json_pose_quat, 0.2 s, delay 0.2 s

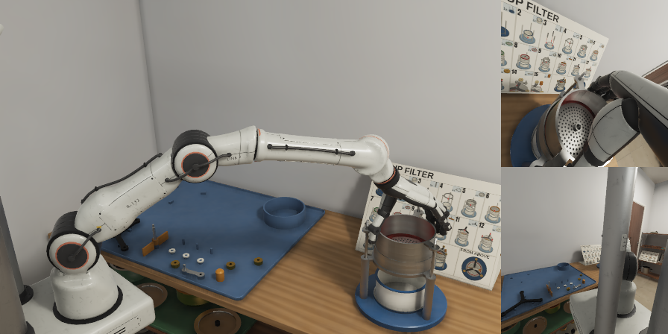R 748 -473 224, -2 0 -100, 90 -43 -2, 136, tips 21 -27 169, 30 159 170, 5 160 171, -18 161 166, -39 156 140. Base. Camera -419 -1119 1036, 62 66 -42, 71 -70 -4
{"arm": {"position": [0.748, -0.473, 0.224], "rotation": [0.003, -0.847, -0.532, 0.009], "gripper": 0.136, "thumb": [0.021, -0.027, 0.169], "index": [0.030, 0.159, 0.170], "middle": [0.005, 0.160, 0.171], "ring": [-0.018, 0.161, 0.166], "little": [-0.039, 0.156, 0.140]}, "base": [0.000, 0.000, 0.000]}

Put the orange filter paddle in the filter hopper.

{"arm": {"position": [0.748, -0.473, 0.237], "thumb": [0.021, -0.026, 0.168], "index": [0.030, 0.159, 0.171], "middle": [0.006, 0.160, 0.171], "ring": [-0.018, 0.162, 0.166], "little": [-0.040, 0.157, 0.139]}}
